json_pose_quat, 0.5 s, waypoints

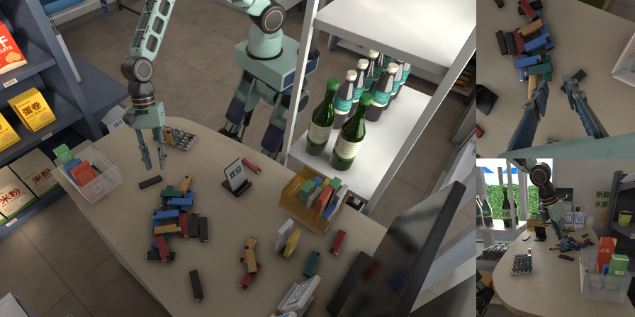R 651 148 102, 24 36 -90, 75 -66 -7, 32. Base. Camera 874 769 866, -43 -47 -77, -74 67 0
{"arm": {"position": [0.651, 0.148, 0.102], "rotation": [0.121, -0.891, -0.395, -0.189], "gripper": 0.032}, "base": [0.000, 0.000, 0.000]}

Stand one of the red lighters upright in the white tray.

{"arm": {"position": [0.761, 0.317, 0.071], "rotation": [0.189, -0.766, -0.543, -0.289]}}
